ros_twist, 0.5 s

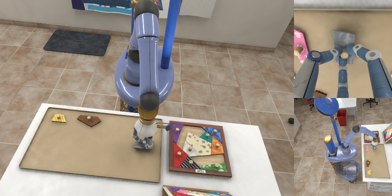R 491 75 949, 1 -1 -100, 87 -49 1, 8, tips 0 -10 146, 13 7 146, -10 5 146. Base. Camera 1047 68 1788, -70 0 -72, -8 99 7

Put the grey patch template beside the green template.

twist: {linear: {x: 0.012, y: 0.125, z: 0.086}, angular: {x: 0.21, y: -0.66, z: 0.10}}
gripper: {position: 0.000}
thumb: {thumb_x: 0.000, thumb_y: -0.007, thumb_z: 0.004}
index: {index_x: 0.008, index_y: 0.005, index_z: 0.005}
middle: {middle_x: -0.008, middle_y: 0.005, middle_z: 0.007}
cmd_vel: {linear: {x: 0.000, y: 0.000}, angular: {z: 0.000}}
